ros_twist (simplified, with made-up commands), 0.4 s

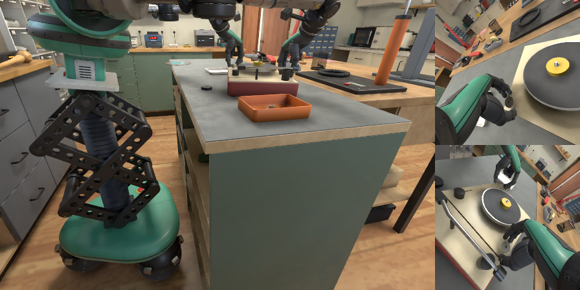R 620 -279 932, 0 1 -100, 17 99 1, 35, tips 15 22 124, 24 72 125, 6 72 126, -10 40 66, -22 39 59. L 541 -28 934, 0 0 -100, -95 -31 0, 35, tips 15 -22 124, 24 -72 126, 7 -71 126, -10 -40 66, -21 -39 59. Base. Camera 72 -900 1057, 37 80 -47, 91 -41 1

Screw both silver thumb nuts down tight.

right_twist: {linear: {x: 0.001, y: -0.002, z: 0.000}, angular: {x: 0.00, y: 0.00, z: 0.00}}
right_gripper: {position: 0.026}
right_thumb: {thumb_x: 0.000, thumb_y: 0.014, thumb_z: 0.000}
right_index: {index_x: 0.000, index_y: -0.013, index_z: 0.000}
right_middle: {middle_x: 0.000, middle_y: -0.014, middle_z: 0.000}
right_ring: {ring_x: 0.000, ring_y: 0.000, ring_z: 0.000}
right_little: {little_x: 0.000, little_y: 0.000, little_z: 0.000}
left_twist: {linear: {x: -0.001, y: -0.002, z: -0.001}, angular: {x: 0.00, y: 0.00, z: -0.02}}
left_gripper: {position: 0.025}
left_thumb: {thumb_x: -0.002, thumb_y: -0.012, thumb_z: 0.000}
left_index: {index_x: 0.000, index_y: 0.014, index_z: 0.000}
left_middle: {middle_x: 0.000, middle_y: 0.015, middle_z: 0.000}
left_ring: {ring_x: 0.000, ring_y: 0.000, ring_z: 0.000}
left_little: {little_x: 0.000, little_y: 0.000, little_z: 0.000}
cmd_vel: {linear: {x: 0.000, y: 0.000}, angular: {z: 0.000}}
